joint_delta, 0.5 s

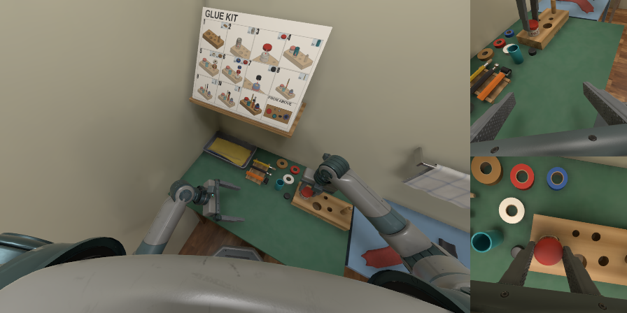R joints 15 42 -34 118 38 -99 66, 468 -305 81, 11 -4 -99, -39 -92 -1, 52. L joints -10 14 -17 128 50 -82 -49, 364 14 119, 15 -75 -65, -98 -19 0, 127. Torso joints 855. Base. Head 6 54. Camera 124 7 800, 58 6 -81, 10 -100 0

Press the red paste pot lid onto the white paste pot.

R495495494482493512494491 L501500500500500499501500 B500500500
